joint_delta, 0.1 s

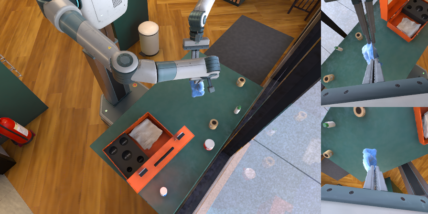R joints 79 6 -89 58 -75 81 -85, 653 70 265, -29 29 -91, -71 -71 0, 6. L joints 81 44 -98 118 63 -60 35, 591 130 265, 29 -29 -91, -71 -70 0, 2. Torso joints 929. Base. Camera 920 -534 1103, -33 37 -87, 76 65 -1

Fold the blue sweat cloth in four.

R496493499486499499492501 L496501498494497505496499 B500500500
